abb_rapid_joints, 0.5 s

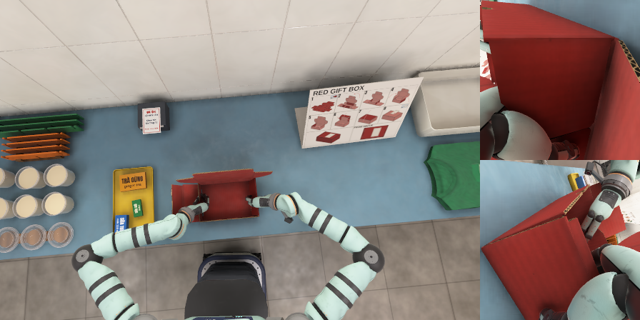R joints 82 71 -81 108 -74 33 106, 520 -124 836, 34 16 -93, -10 99 13, 17, tips 13 29 102, 17 58 105, 3 58 105. L joints 73 64 -74 122 -161 49 165, 528 104 827, 66 11 -74, -10 99 6, 0, tips 13 -34 104, 19 -43 105, 4 -43 106. Torso joints 167. Base. Camera 429 -63 1990, 21 0 -98, -2 -100 0
T_ROB_R: MoveAbsJ [81.8,70.6,-80.8,108.1,-74.5,32.9,106.2], vmax, fine, tool0;
T_ROB_R: g_MoveTo 17.2;
T_ROB_R: Set_thumb [12.6,28.5,102.5];
T_ROB_R: Set_index [17.1,58.4,104.7];
T_ROB_R: Set_middle [3.4,58.3,104.9];
T_ROB_L: MoveAbsJ [72.8,63.6,-73.6,122.5,-160.8,49.3,165.0], vmax, fine, tool0;
T_ROB_L: g_MoveTo 0.0;
T_ROB_L: Set_thumb [12.8,-33.7,104.1];
T_ROB_L: Set_index [18.7,-43.3,104.6];
T_ROB_L: Set_middle [3.9,-43.2,105.8];
Set_torso [166.6];
Set_base [0.0,0.0,0.0];

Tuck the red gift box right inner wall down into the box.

T_ROB_R: MoveAbsJ [80.8,69.9,-81.1,107.2,-74.5,32.5,105.4], vmax, fine, tool0;
T_ROB_R: g_MoveTo 0.0;
T_ROB_R: Set_thumb [14.5,41.1,98.5];
T_ROB_R: Set_index [17.5,44.7,102.2];
T_ROB_R: Set_middle [3.4,51.5,102.8];
T_ROB_L: MoveAbsJ [72.6,63.4,-73.7,122.0,-161.0,49.1,165.0], vmax, fine, tool0;
T_ROB_L: Set_thumb [17.0,-61.3,89.4];
T_ROB_L: Set_index [16.3,-28.3,96.8];
T_ROB_L: Set_middle [4.5,-29.4,97.5];
Set_base [-0.1,-0.1,0.0];
